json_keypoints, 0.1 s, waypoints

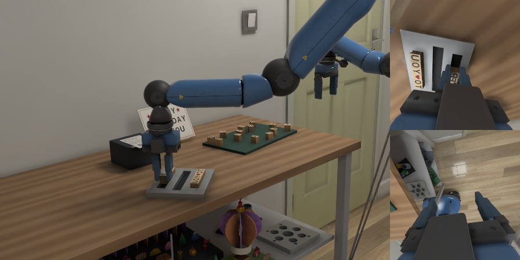R 550 -291 98, 0 0 -100, 0 -100 0, 94. L 443 634 39, 0 0 -100, 80 60 0, 21. Base. Camera -536 1363 505, 73 -63 -27, -66 -75 -4
{"right": {"points": [549.6, -291.0, 217.6, 549.6, -234.1, 97.6, 549.5, -348.1, 97.6]}, "left": {"points": [443.1, 634.1, 158.7, 459.4, 646.9, 38.7, 426.2, 621.9, 38.8]}, "base": [0.0, 0.0, 0.000]}

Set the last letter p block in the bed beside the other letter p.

{"right": {"points": [549.2, -291.0, 218.0, 549.2, -234.1, 98.0, 549.2, -348.1, 98.0]}, "left": {"points": [444.7, 631.9, 150.8, 452.5, 638.2, 30.8, 436.0, 626.1, 30.8]}, "base": [-0.1, 0.4, 0.000]}
